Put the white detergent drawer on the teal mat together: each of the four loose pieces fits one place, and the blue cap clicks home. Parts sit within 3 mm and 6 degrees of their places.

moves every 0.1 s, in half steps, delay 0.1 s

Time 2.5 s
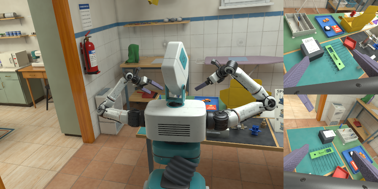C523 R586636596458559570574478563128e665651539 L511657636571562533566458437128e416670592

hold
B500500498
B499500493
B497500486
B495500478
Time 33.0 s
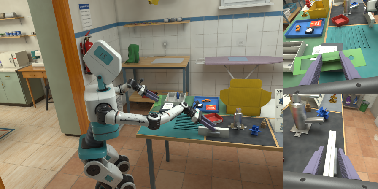C523 R607715582578557476471500404042e501671546 L515692673581557489487500401049e429689739

R500500500500500500460
hold
R500500500500500500468
hold
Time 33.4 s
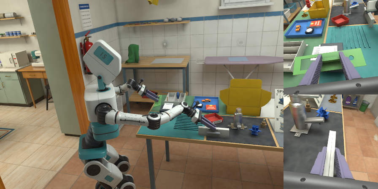C523 R607715582578557476471500404024e501671546 L515692674581558489487500401049e429689739

R500496500 L504498499
R500474500 L519486488
R494448500502498499500 L536472474
R468434499502488499500 L553458461
R439428498500476500500 L564446449
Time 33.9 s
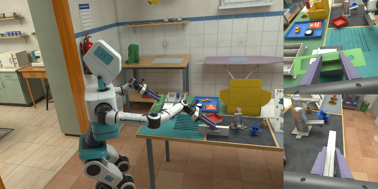C523 R606709582579557477471501404023e501669544 L520689671581558489487500401049e435689736

R416432499498466501500 L569438439
R402438501498460501500 L570432436
R396442501501458502500 L570430434
R396438501501456502500e439472397 L569430433
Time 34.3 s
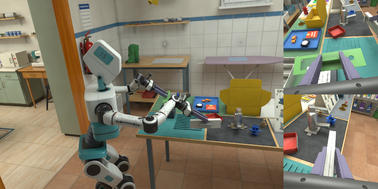C523 R589695582582557496494500400023e494664522 L535677658581558489487500401049e456682722

R396434503500452500500 L572430434
R398432502498450501500 L573432438
R400438502500456500500 L570436441
R404448502500464500500 L564442444
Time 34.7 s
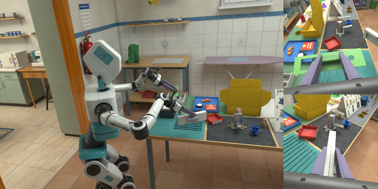C523 R567681582579557524529500404023e480659501 L550662644580558489487500401049e469668705

R416462501500472500500 L555450454
R429472501501478502500 L545458463
R446480500501484502500 L536468474
R462486499500488500500 L526478482
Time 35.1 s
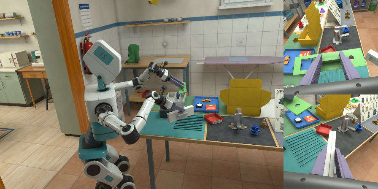C523 R548672582571557540549500413023e468657491 L562651633580558489487500401049e474657691

R481492500 L514488491
hold
hold
hold
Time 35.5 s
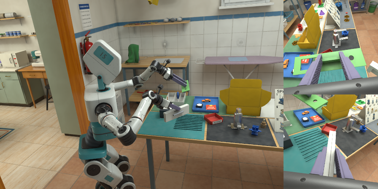C523 R543670582569557544554500416023e464657489 L566648631581558489487500401049e475654687

R500500500 B499500501
B493500507
B483500519
R496498501 B471499533
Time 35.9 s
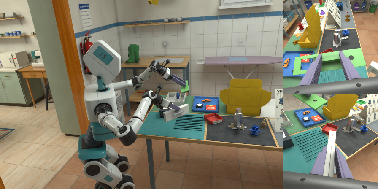C523 R542671584568557545555500416023e464657490 L564648633581558490488500401049e473654687

R497496503 L494496502 B460498546
B451498556
R498498501 L497498503 B444497564
B439496570
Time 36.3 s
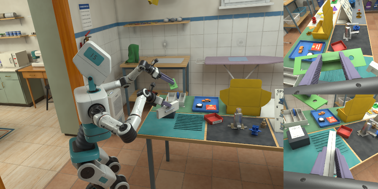C523 R527670600561557555567500425023e464657495 L541648652582558502503500400049e447654692

R498498501 L498498501502498499500 B436495574
B436496574
B438496571
B443496566
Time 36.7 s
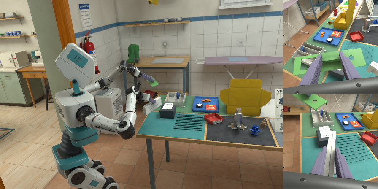C523 R499670620548557567581500442023e463657504 L502648674579557521526500403049e402654692

B450497559
L504502499 B458498549
R502502499 B468499537
L504502499 B480499523
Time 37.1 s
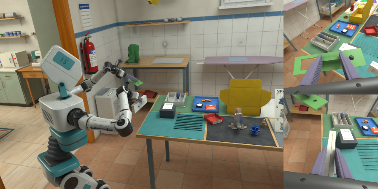C523 R476670631536557574590500456023e460657510 L470648684575557534542500409049e366654684

R503502497 L504502499 B492500510
L506502498 B502500504
B510500505
B516500510
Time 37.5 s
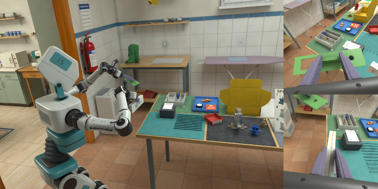C523 R473670633533557575592500460023e459657511 L465648686573557537545500411049e358654681

B523501516
L499502503500502500500 B529501521
L499502504 B535501525
R501500502 B541501529
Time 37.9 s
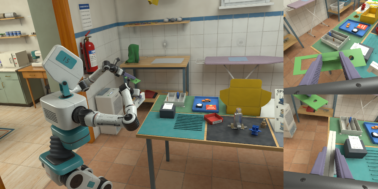C523 R477670648529557577593500464023e468657524 L466648701571557540549501413049e360654689

B546501533
B551502537
B556502540
L499500503 B560502543
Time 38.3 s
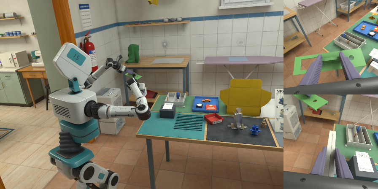C523 R483670678521557579597500475023e486657552 L466648729567557547558501418049e362654706

B564503545
B567503547
B569503548
B570503550
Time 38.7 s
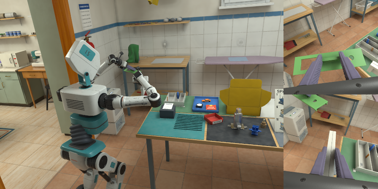C523 R486670720510557581599500488023e506657595 L462648768560557556568500427049e362654730

R498498501 B571504551
B572504551
L498500501 B571503550
R500500500 B570503550
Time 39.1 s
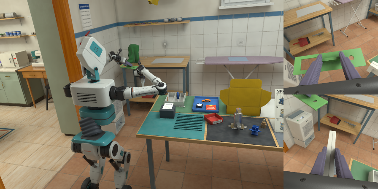C523 R482670766497557582600500504023e521657645 L451648810550557565579500439049e358654756

B569503549
B567503547
B564503545
B560502543
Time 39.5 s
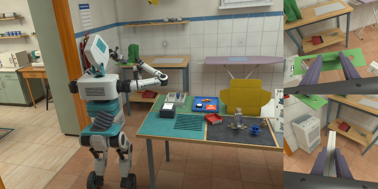C523 R472671809485557580598500519023e528657695 L435648847540557571587500451049e350654781

B556502540
B552502537
B547502533
B541501529
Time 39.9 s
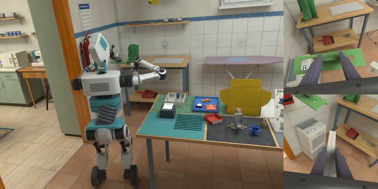C523 R459670841475557578595500530023e529657737 L417648876531557576592500462049e341654800

R501498497 L501498497 B535500525
B529500521
R501498497 B523501516
R501498497 L501498497 B516501511
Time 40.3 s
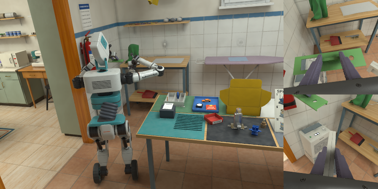C523 R449671861470557576593500537023e526657764 L405648892526557578595500469049e334654811

B509500507
B504499502
B504500497
B508500492
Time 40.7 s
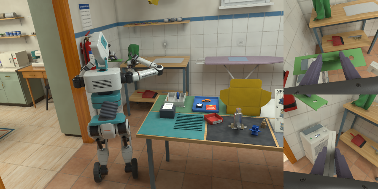C523 R447670865468557576592500538023e525657772 L403648895524557578595500470049e332654815

B513500487
B519500482
B524499478
R502500499 L501502502 B529499473
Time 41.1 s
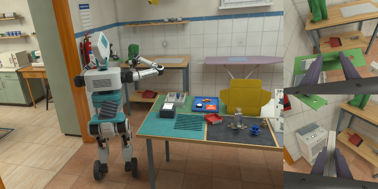C523 R453670869472557577594500534023e526657772 L410648901528557577594500466049e335654822

L503500501 B533499469
B537499464
L502500499 B542499460
B546498456
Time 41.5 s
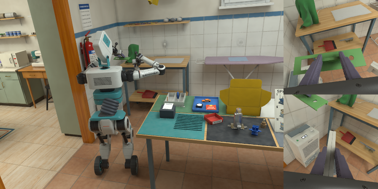C523 R469670878481557580597500523023e531657773 L431648915537557573589500455049e348653848

B550498453
B553497449
B556497446
R502500499 B560497443
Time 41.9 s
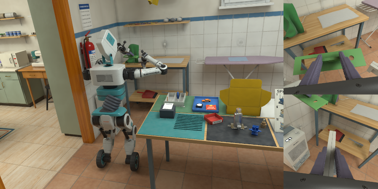C523 R489670887492557582599500510023e536657774 L456648929546557568583500444049e362654869

B563497440
B565496437
L502500499 B567496435
R502500499 B569496433
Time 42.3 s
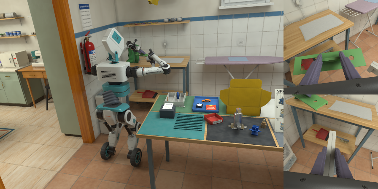C523 R518670894507557582600500491023e543657775 L493648942558557558571500429049e390653900

B571495432
B573495431
B573495430
B573495430
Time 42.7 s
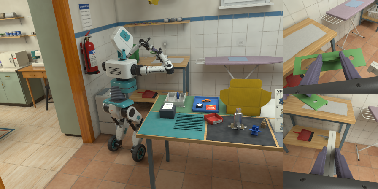C523 R553670896524557578596500471023e551657774 L538648947569557545554500416049e427653928

B573495430
B574496429
B573496430
B572495431
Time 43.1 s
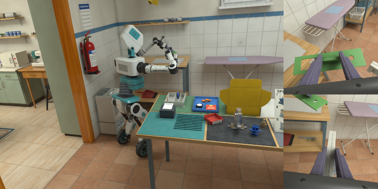C523 R587670890540557571587500451023e560657771 L584648943577557529535500406049e472653948

B571495432
B569496433
B567496435
B565496438
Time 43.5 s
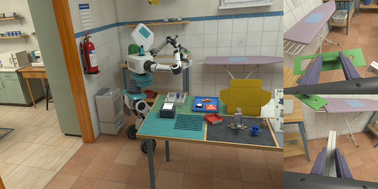C523 R618670877554557561575500434023e567657767 L626648930581558512515500401049e518653958

B563497440
B560497443
B556497446
B553497449
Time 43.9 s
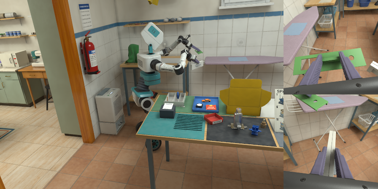C523 R643670862564557551562500421023e572657762 L660648912582557498497500400049e559653959

B549498452
B546499456
L498498501 B542499461
B537499465
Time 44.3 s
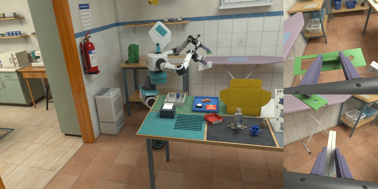C523 R659670846571557541550500413023e576657757 L684648894581557486483500402049e592653954

B532499469
R498498501 L498498501 B528499473
B523499478
B518500482
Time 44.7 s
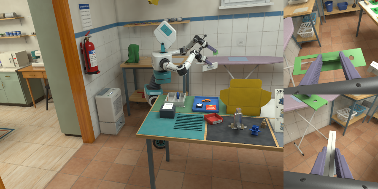C523 R669670835574557534542500409023e578657754 L698648880579557479474500404049e613653948

R499498503 L499498503 B513500487
B508500492
hold
B501500497
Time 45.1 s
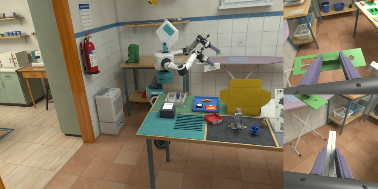C523 R673670831575557532539500408023e579657753 L703648875578557476470500405049e622654945

B501500492
B503500485
B504500479
L499500498 B505500474
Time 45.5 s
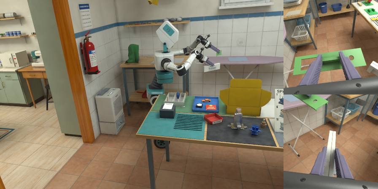C523 R671670827577557529536500407023e577657752 L703648870578557473467500405049e624654943

R499500498 B506500468
B507500462
B508500457
B509499452
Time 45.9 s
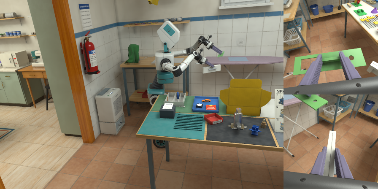C523 R667670813579557521526500403023e566657748 L703648852574557466458500409049e632654934

B509499448
R499500498 L499500498 B510499443
B511500438
L499500498 B512500434
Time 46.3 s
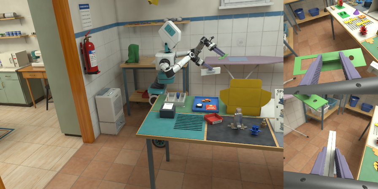C523 R658670791582557508510500400023e548657745 L700648825568557454443500418049e643653918

B512499431
R497498499 B513499428
R497498499 L497498499 B513499424
B514499422
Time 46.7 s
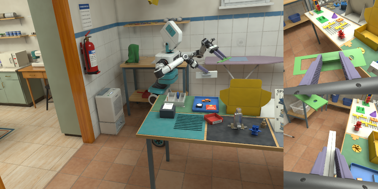C523 R640670767581557490488500401023e524657745 L689648790556557440427500432049e653653895

B514499420
B515499418
B515499417
B515499416
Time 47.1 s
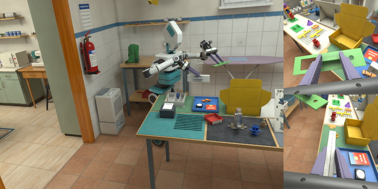C523 R614670744576557470464500407023e496657752 L667648755540557428412500452049e658653865

B515499415
B515499415
B515498416
B515498417
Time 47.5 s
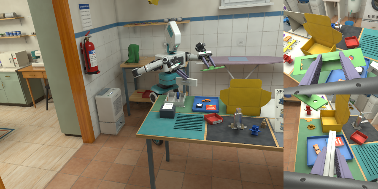C523 R582670728566557452441500419023e470657766 L636648725520557421403500476049e655653834

B514499418
B514499420
B514499422
B513499425
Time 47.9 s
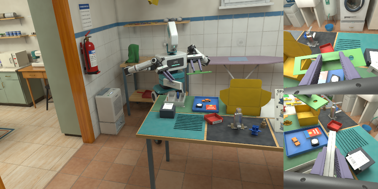C523 R548670721552557437423500436023e449657785 L600648704500557418400501501049e645653805

B513499427
B512499430
B512500434
B511500438
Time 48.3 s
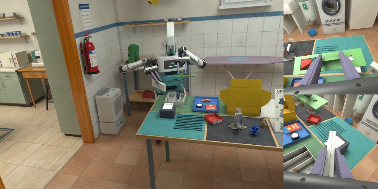C523 R518670722537557427411500455023e435657807 L564648694482557420403501523049e630653782

L503500501 B510499443
B509499447
R500500500 B509500452
R502500499 L502498499 B508500457
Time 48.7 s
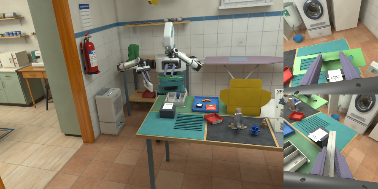C523 R494670727524557422404500471023e427657826 L535648692468557424408501539049e615653767

B507500462
B505500467
B504500473
R502498499 L503500501 B504500480
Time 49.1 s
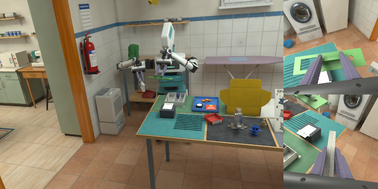C523 R480670732515557419402500482023e424657839 L517648693460557429413501549049e604653758

B503500485
L504500499 B502500491
hold
hold
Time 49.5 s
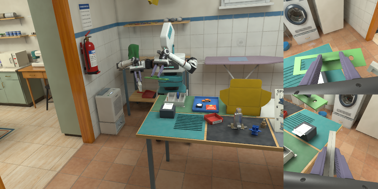C523 R476670734512557419401500485023e423657844 L511648694457557430415501552049e599654754

R502500499
L500500500
hold
hold
L513514515501512497500
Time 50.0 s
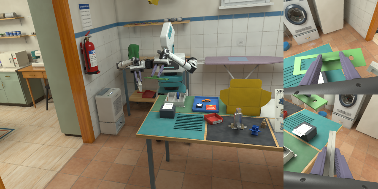C523 R476670734512557419401500485023e423657844 L511648694457557430415500552049e599654754

L528530529503524495500
L545546543502534493500
L554558554503544491500
L561566563505550490500
